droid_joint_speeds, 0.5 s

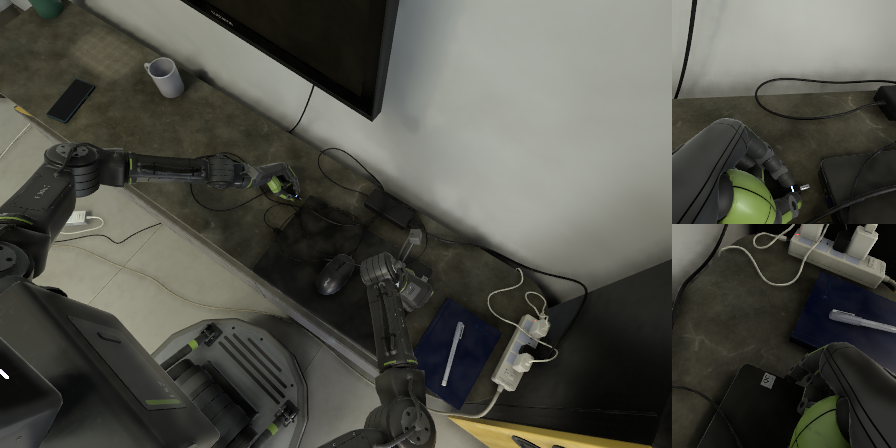R joints 56 26 -80 73 32 -81 145, 576 -195 26, 31 26 -91, 13 -97 -23, 50, tips 16 2 125, 15 91 126, 6 44 74, -10 40 66, -21 39 59. L joints 46 45 -80 77 45 -16 81, 556 189 13, 9 -63 -77, -96 -25 9, 0, tips 16 -37 123, 16 -57 124, 6 -45 63, -10 -42 56, -22 -42 51. Torso joints 228. Camera 257 -230 1029, 28 25 -93, 67 -74 0

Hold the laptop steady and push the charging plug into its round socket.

[0.00, 0.00, 0.00, 0.00, 0.00, 0.00, 0.00, 0.50, 0.000, 0.000, 0.000, 0.000, 0.000, 0.000, 0.000, 0.000, 0.000, 0.000, 0.000, 0.000, 0.000, 0.000, 0.000, -0.22, -0.03, 0.32, 0.18, -0.40, -0.26, 0.28, 1.00, 0.001, -0.002, 0.000, 0.000, 0.003, -0.001, 0.000, 0.000, 0.000, 0.000, 0.000, 0.000, 0.000, 0.000, 0.000, 0.000]
